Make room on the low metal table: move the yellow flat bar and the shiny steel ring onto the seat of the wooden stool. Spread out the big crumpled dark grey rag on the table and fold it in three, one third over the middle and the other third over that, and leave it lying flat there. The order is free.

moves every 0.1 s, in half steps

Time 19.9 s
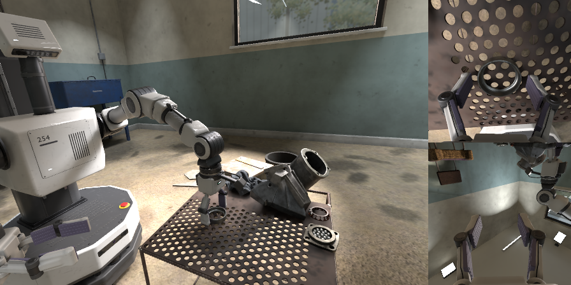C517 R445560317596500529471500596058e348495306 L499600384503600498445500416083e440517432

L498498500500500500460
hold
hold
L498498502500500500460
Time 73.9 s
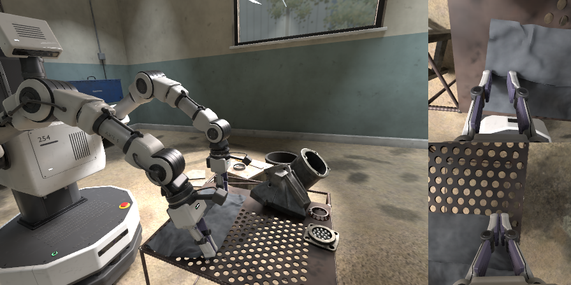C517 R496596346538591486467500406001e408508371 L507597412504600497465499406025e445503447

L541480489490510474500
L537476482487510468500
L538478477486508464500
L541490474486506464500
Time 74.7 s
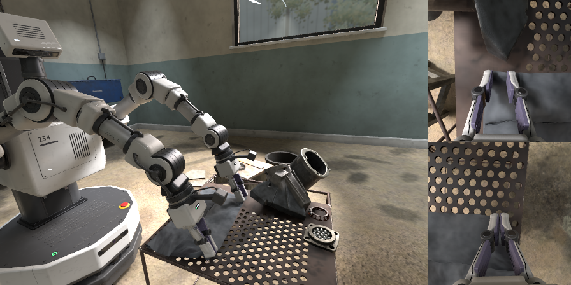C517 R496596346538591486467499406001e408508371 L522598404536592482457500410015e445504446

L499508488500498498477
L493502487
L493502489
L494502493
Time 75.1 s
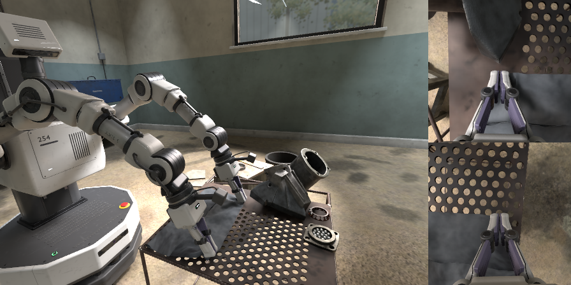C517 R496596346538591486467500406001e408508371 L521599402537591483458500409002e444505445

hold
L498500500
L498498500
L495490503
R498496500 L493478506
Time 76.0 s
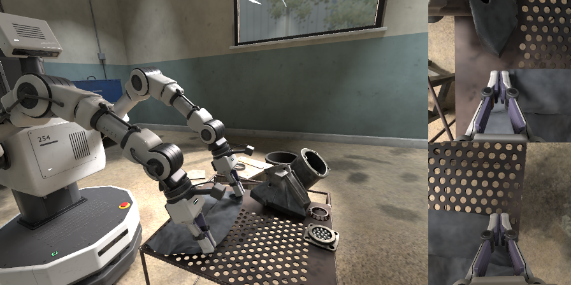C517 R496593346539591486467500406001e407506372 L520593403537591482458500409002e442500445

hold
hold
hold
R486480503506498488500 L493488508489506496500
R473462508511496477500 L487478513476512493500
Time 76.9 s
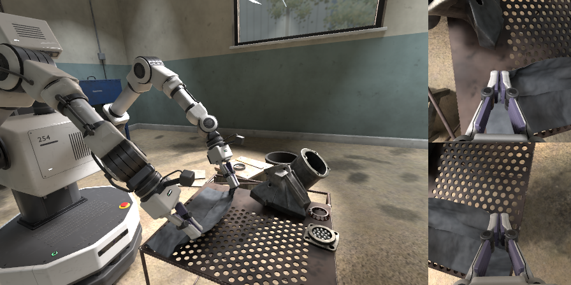C517 R487584348559580502480517403001e398491371 L515587407536581455441482421002e441491456

R464474514517478474500 L475480516470528494500
R456476516523488472500 L469480517467516497500
R451482519524500470500 L462484521463504500500
R447486520526508468500 L460490523461494500500
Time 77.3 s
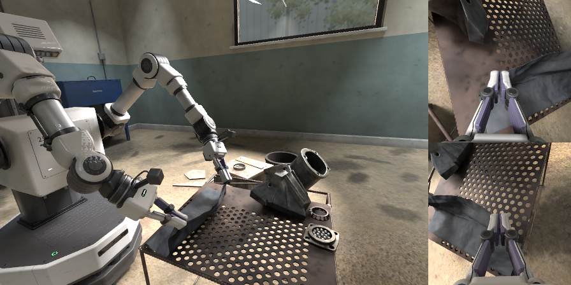C517 R478580352574566516491534406001e392485366 L508584411533567434434466433002e444487468

R443498521526512470500 L459498526461488500500
R443508521526512470500 L456508524464486502500
R453514517521510475500 L464510520470488503500
R473508508513506487500 L482508512
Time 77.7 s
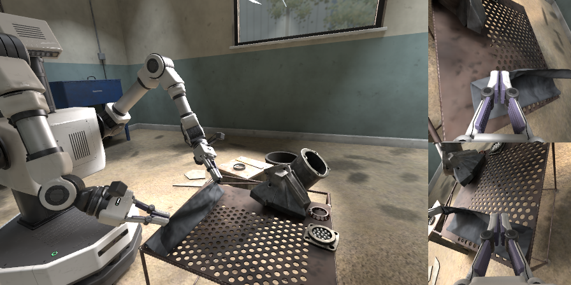C517 R468581355586548519491550414001e391484363 L501585415539551423441450437002e447487476

hold
hold
R500500500
hold
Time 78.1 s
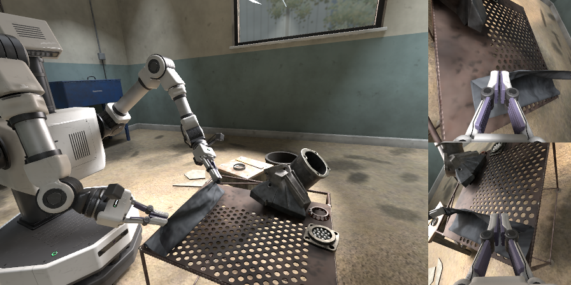C517 R468581355586547519491551414001e391484362 L501585416538551423441450437002e448488476

hold
R479512509508502490500 L485508505486498501500
R459528517518506480500 L472520512474494502500
R449546522521506477500 L467532518469492501500
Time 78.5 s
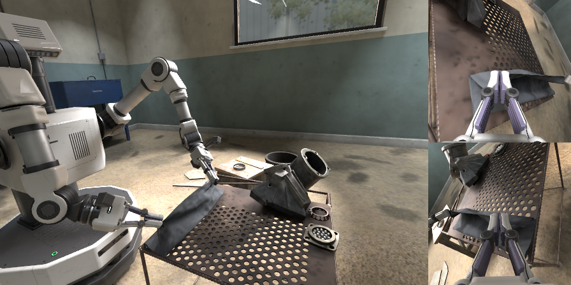C517 R462585358590538520494558419001e393488361 L497588417540542419443442442002e450491478

R451550521520506477500 L469536517472494502500
R459554517518504482500 L472538514476496501500
R468550513515502484500 L480536513482496500500
R481534506 L487524507490498500500
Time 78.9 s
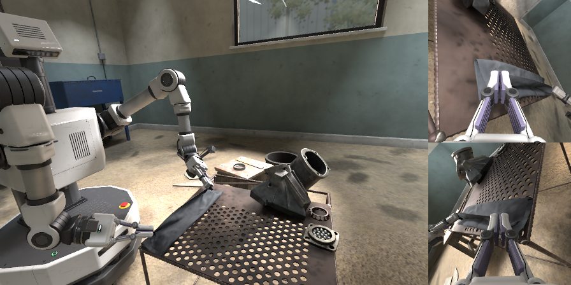C517 R455596361594525522499567426001e401502354 L493596420543530415445434449002e457502479

hold
hold
R498498500
hold
R498500500500502500518 L500498500500500500517
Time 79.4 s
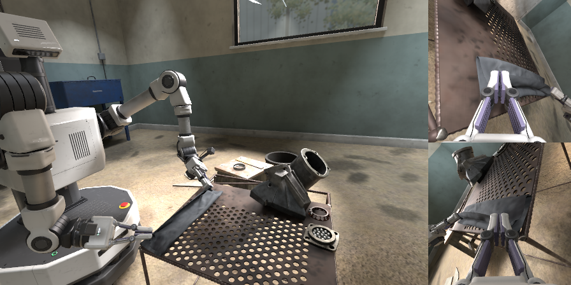C517 R455596361594525522500567426001e402504353 L492596420543529415445433450002e458503479

hold
L498498500
hold
hold
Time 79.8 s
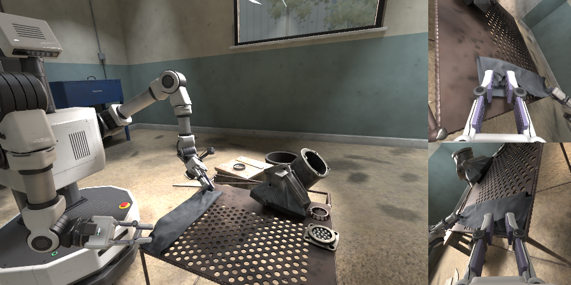C517 R454596361595525521499567426019e402504354 L492596420543529415445433450019e458503480

hold
R492498500 L493498506
R476496501 L483496516
R464490502502500500500 L476488528498500500500
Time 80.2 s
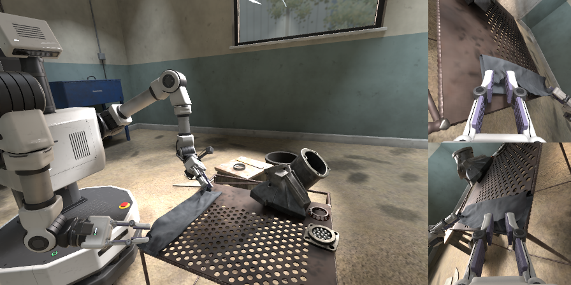C517 R451596361595525521499567426020e402504353 L490596422543529415445433450019e458503481

R459480499504500499500 L476480532497500503500
R467464489509502502505 L487464532496498509506
R479442480517504504500 L502444528493494516500
R488428474524504505509 L512426526490492521510
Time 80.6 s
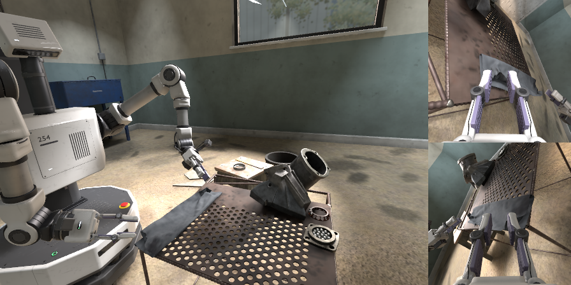C517 R446587358595525521496573432028e395497347 L489587429543529415452427451028e456498494

R490422472526506505500 L516422525488492521500
R493438477519504504500 L513438520491494516500
R495468489509502502500 L507468511496498509500
L502492502
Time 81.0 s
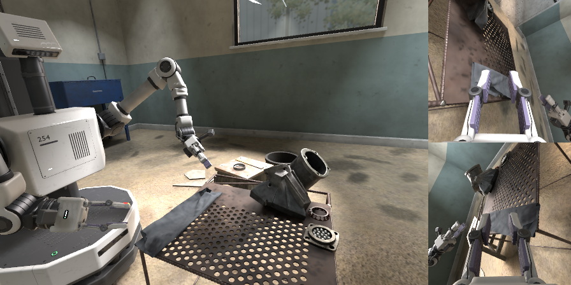C517 R444578355594525522493580441029e383486342 L491577432543529414461420454029e450490506

hold
hold
R514504509475490508494 L495504479521512485494
R529510520448478516488 L492512457543524470488
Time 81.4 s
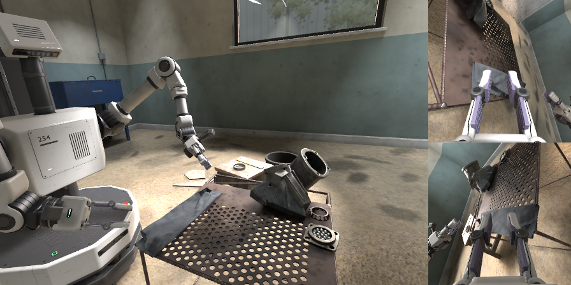C517 R447578356593530523493573432017e384485344 L491578429540534415454428449018e450489503

R535514527437468520500 L492512446553534464500
R533514528437464520495 L491514449551538464494
R533514528441460519500 L491512449549542464500
R533514528443458519496 L490514447548546467497
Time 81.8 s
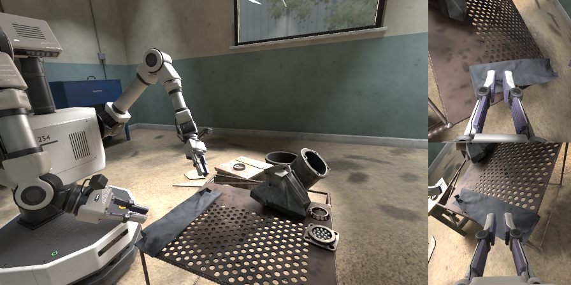C517 R454582362580554528507537407009e386480361 L489582418529555422424463446008e444482483

R532514526447454518500 L490512447544548470500
R532512526449450518495 L491514449541550470495
R530516524453444517500 L492516453539554473500
R530522522458446513500 L492522455536554476500
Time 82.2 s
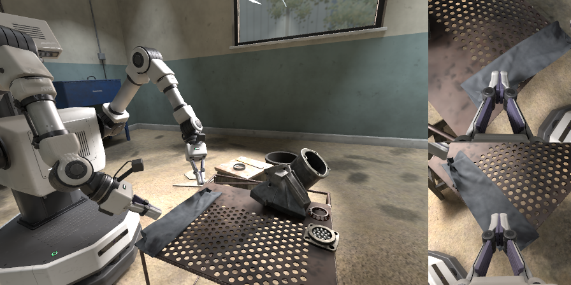C517 R461585367561573531540506408000e389480373 L488585408515573433404494472000e438481466

R530540522475460508500 L495540458521536485500
R529556520491478504500 L498558462509516494500
R518558515 L501556475
R510542506500502500500 L502542489
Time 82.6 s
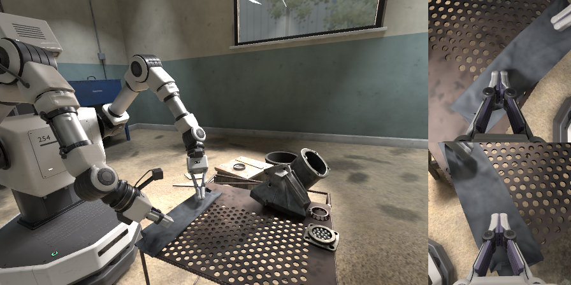C517 R466596370554577533552500415000e396488374 L488596401510577437401500483000e439489455

R513520503 L508520500
R523508501 L516506507
R529500500 L520500508
R529498500 L520498508
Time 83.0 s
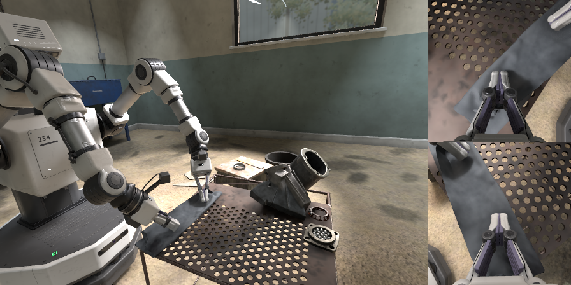C517 R471598370555577533551500414000e399492374 L491598402510577436401499483000e443492456

R518498500 L511498504
L504498501
L500498500
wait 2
R498500500 L498500500
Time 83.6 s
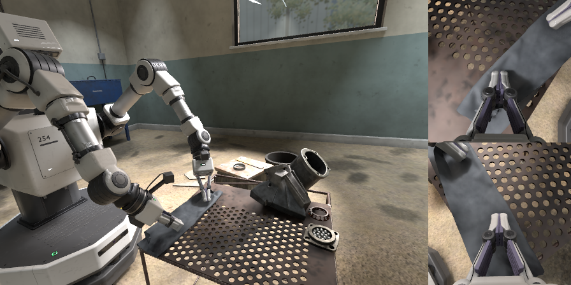C517 R473598370555577533551500414000e400493374 L492598402511577436401500483000e444493457

R500502500 L500502500
R508502500 L506502501
R518500500 L513500503
R523500501 L515500505
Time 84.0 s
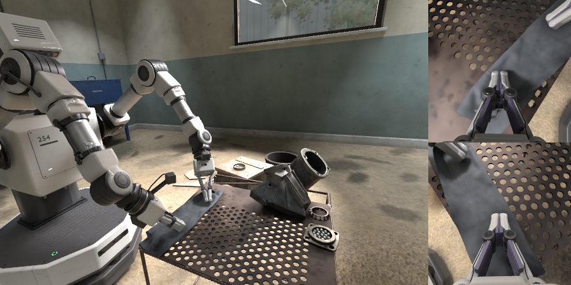C517 R474598370555577533551500414000e401494374 L493598403511576436401499483000e445493457

R523500501 L515500505
R515498501
hold
L500500500
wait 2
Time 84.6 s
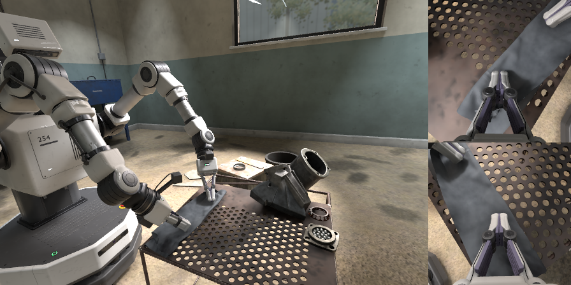C517 R478598370555577533551500414000e402496374 L496598403510576436401499483000e446494459

hold
R508498500 L504500501
R518498500 L511500502
R523500501 L515500503
R523500501 L515500505
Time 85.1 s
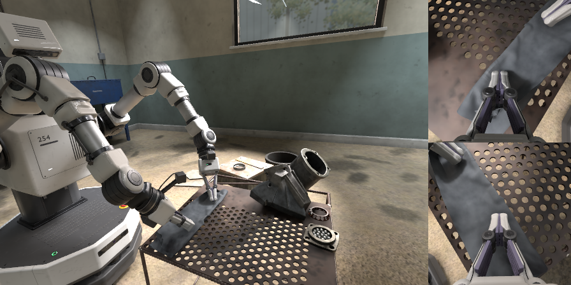C517 R481598370555577533551500414000e403497373 L498598403510576436401499483000e447495459

R523498501 L513500505
R520498500 L513498505
R512498499 L510492510
L510486518
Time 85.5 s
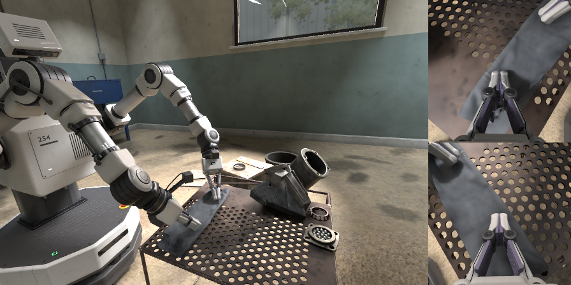C517 R485598370555577533551500414000e404499373 L501598405510577436401499483000e448496461

L511488530
L513496538
L507502541
L497502540
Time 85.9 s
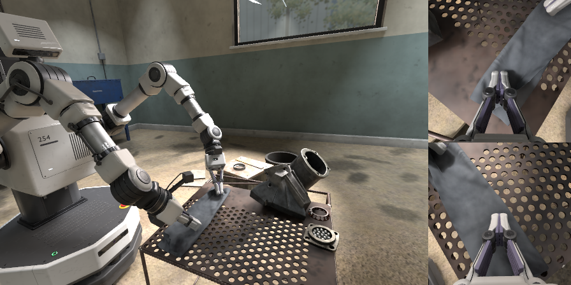C517 R485598370555577533551500414000e404499373 L503597412510576436401499483000e451495468

L490500537
L487498536
L485500536
L485500536
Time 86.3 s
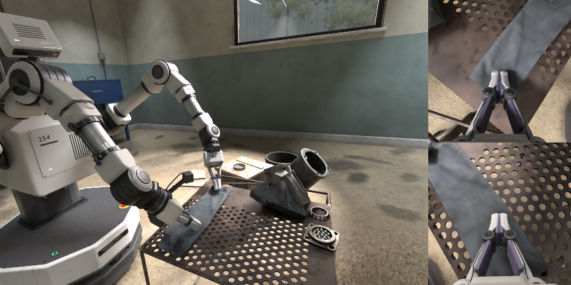C517 R485598370555577533551500414000e404499373 L501597420511576436401500483000e451493475

L483500535
L483496535
L485482532
L484468522
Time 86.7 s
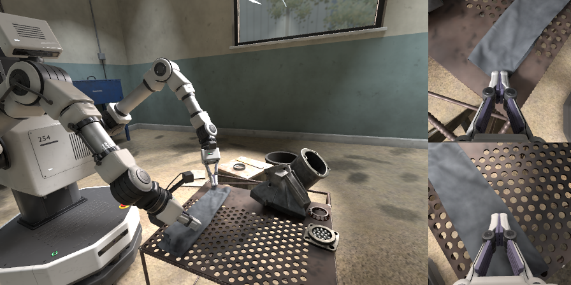C517 R485598370555577533551500414000e404499373 L498596427511576436401500483000e451491483

L487460495
R500500500 L490460465
L495470433
L497482421
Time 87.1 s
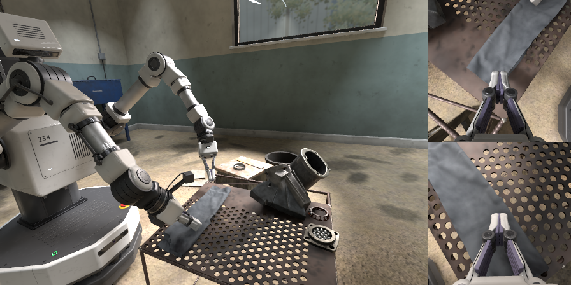C517 R485598370555577532551500414000e404500373 L496589421511577437401500483000e446486478

L497492441
R498498500
hold
hold
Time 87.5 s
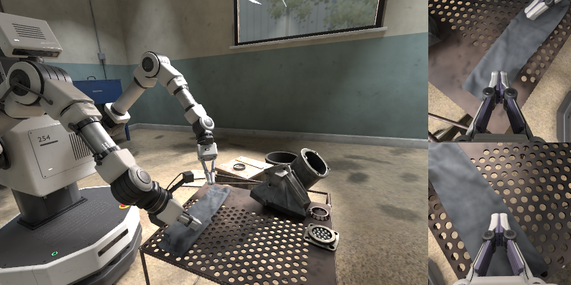C517 R485598371555577533551500414000e404500373 L496588414511577437401500483000e444486471

hold
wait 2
R498500498
hold
hold
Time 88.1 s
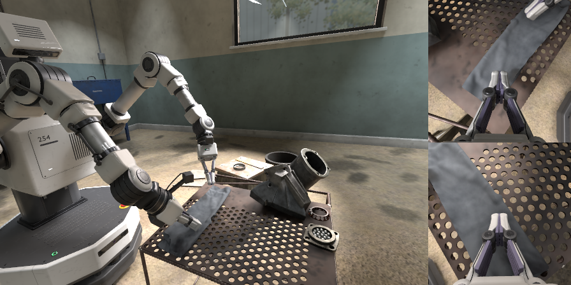C517 R485598370555577533551500414000e404500373 L496588414511576436401499483000e444486471

hold
L492512471
L483526444
L481534434
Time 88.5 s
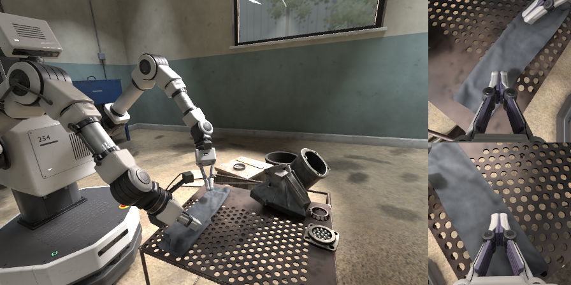C517 R485598370555577533551500414000e404500373 L494592407510577437401499483000e444488465

R496498499 L483530444
R488492494 L489530461
R481486488 L494526481
R471488480 L496516493
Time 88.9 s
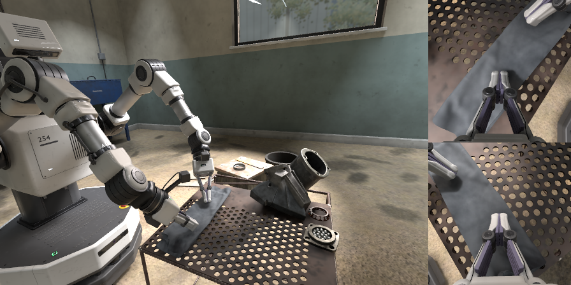C517 R482597369555577533551500414000e403498372 L492598400510577437401499483000e443493455

R464494475 L500504498
R461498472
R461502474
R462502478
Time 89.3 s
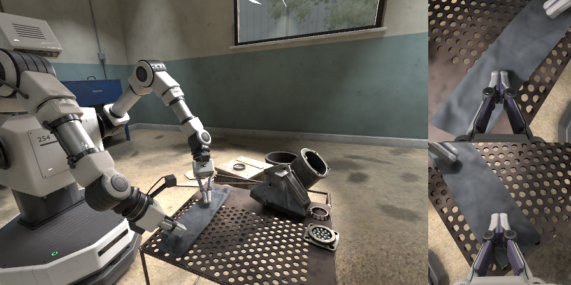C517 R475597363555577533551500414000e400494367 L492598400511577436401500483000e443494455

R465500483
R466500485500500500500
R466500485
R466500487
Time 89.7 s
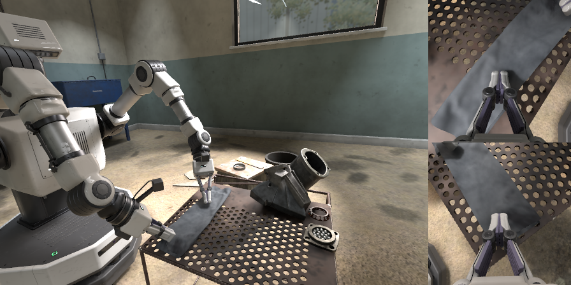C517 R468597360555577533551500414000e397491363 L493598400511576436401499483000e443494455

R466500487
R466500487
R466498487
R466488487
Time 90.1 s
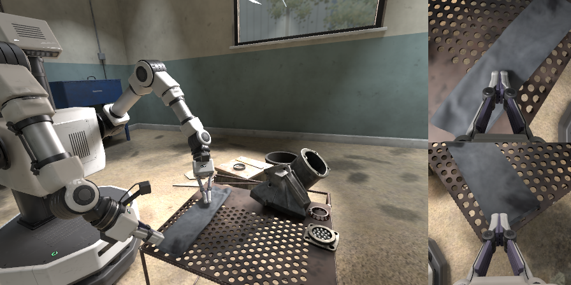C517 R461597357555577533551500414000e394489359 L493598400511576436401499483000e443494455

R464476487
R466462487
R469456489
R480468494
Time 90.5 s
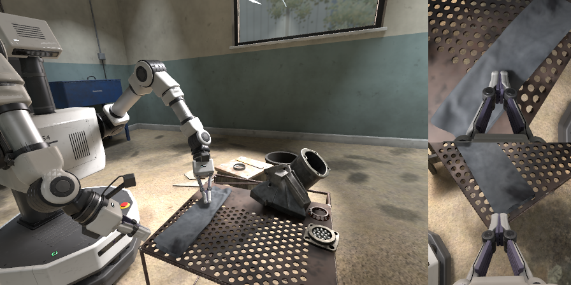C517 R455590354555577533551500414000e387482356 L492598400510576436401499483000e443494455

hold
hold
hold
hold
hold
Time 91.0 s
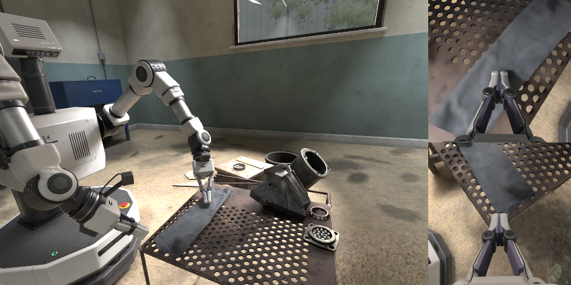C517 R454589354555577533551500414000e386481356 L492598400511577436401500483000e443494455

R484476491500500500524 L498472502
R469454482500500500540 L497444507500500500528
R460440478500500498540 L496424530
R460446478500500500540 L494424555500500500540
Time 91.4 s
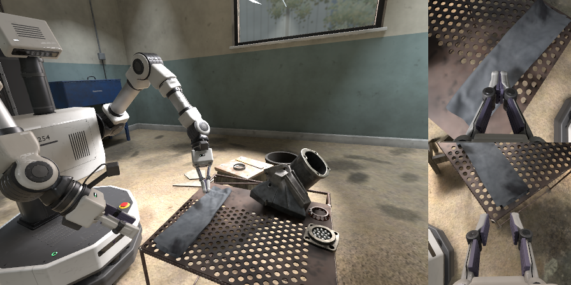C517 R449581351556576533551500414046e378476352 L492587404511576437401500483000e440487459

R462446478500500500539 L494424575500500500540
R462444478500500500540 L494424585500500500540
R461444480500500502536 L493426590500500500540
R463448482 L494432585500502500540
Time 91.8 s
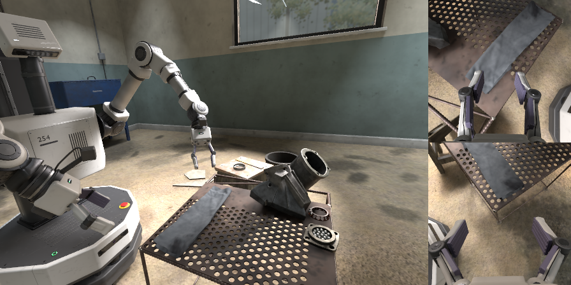C517 R441570346555576533551500414096e364469347 L491572421511576436401500483053e436476478

R477466487 L496456556502502502540
L498482521502500502536
hold
hold
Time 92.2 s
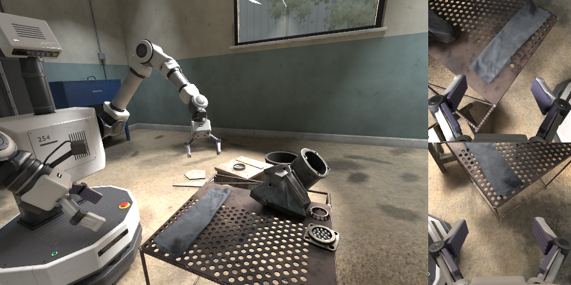C517 R439567345555577533551500414096e359467345 L491568425510576436401499483096e434473487

hold
R498498500
hold
hold
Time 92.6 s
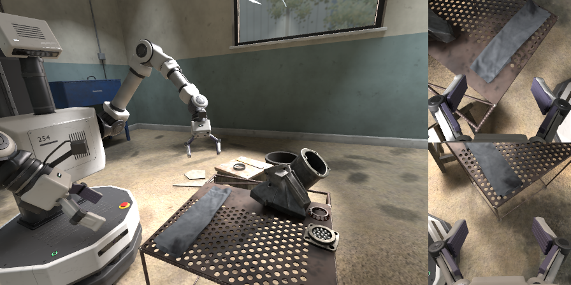C517 R439567345555577533551500414096e359467345 L491568426510577437401499483096e434473487

hold
hold
hold
hold
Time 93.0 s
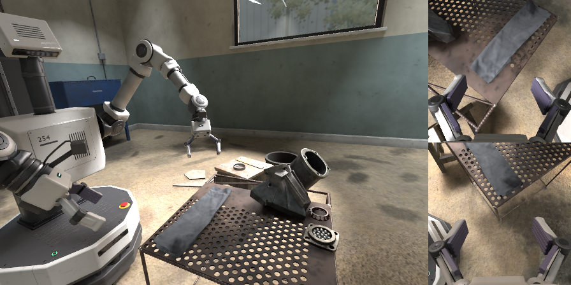C517 R439567345555577533551500414096e359467345 L491568426510577437401499483096e434473487

done
